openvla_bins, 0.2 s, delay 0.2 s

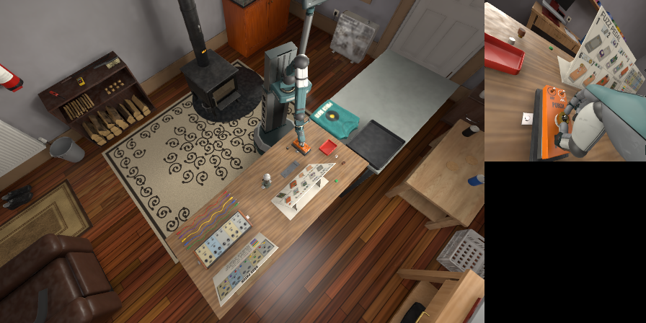R 457 -146 1685, 8 43 90, 11 90 -43, 8, tips 15 32 106, 19 66 109, 6 44 69. Base. Camera 1551, -7 -42 -90

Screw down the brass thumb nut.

128 128 128 128 128 128 37 127 126 128 129 130 128 128 128 128 128 128 128
